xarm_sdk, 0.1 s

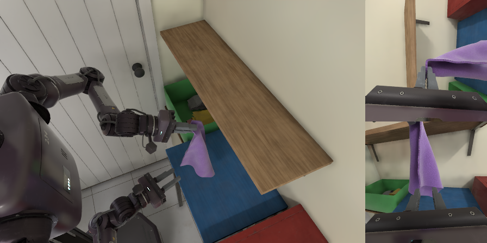R 409 -4 1007, 96 26 -8, 26 -97 0, 28. L 506 47 1178, 91 -23 -34, -33 9 -94, 3. Base. Camera 335 -364 1800, 20 58 -79, 93 -38 -5
right.set_servo_cartesian([409.0, -4.4, 1006.8, 179.5, -85.3, 15.5])
right.set_gripper_position(215)
left.set_servo_cartesian([506.1, 47.4, 1178.2, -110.0, 0.2, -103.9])
left.set_gripper_position(24)
base.move(0.0, 0.0, 0.0)

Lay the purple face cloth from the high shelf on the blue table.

right.set_servo_cartesian([415.4, 10.1, 1014.7, 180.0, -85.2, 11.8])
left.set_servo_cartesian([506.3, 47.8, 1178.2, -109.9, 0.1, -103.9])
left.set_gripper_position(15)
